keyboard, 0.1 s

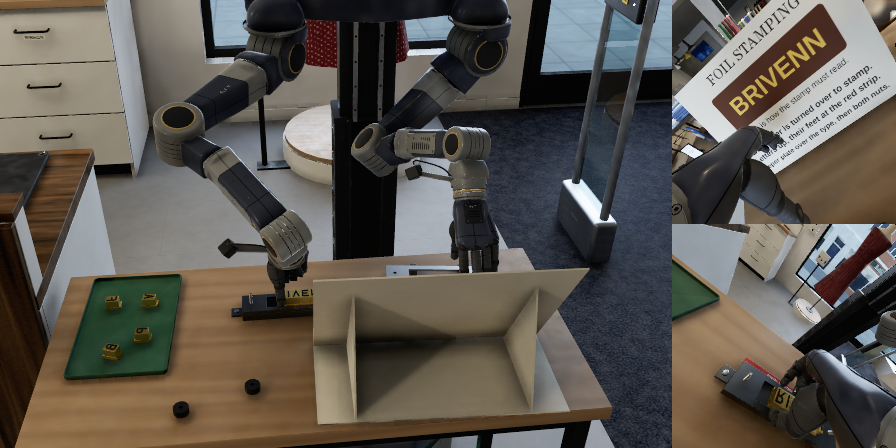R -112 883 1138, 0 100 0, -9 0 100, 20, tips 15 23 124, 16 71 126, 6 43 74, -10 41 65, -22 39 59. L 230 817 1111, -1 100 0, -8 0 100, 96, tips 15 12 123, 21 -106 124, 4 -106 125, -13 -107 122, -28 -104 102. Base. Camera 927, 0 54 84, 100 1 0

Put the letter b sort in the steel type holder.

R> a2 r14 s1 e2 x1
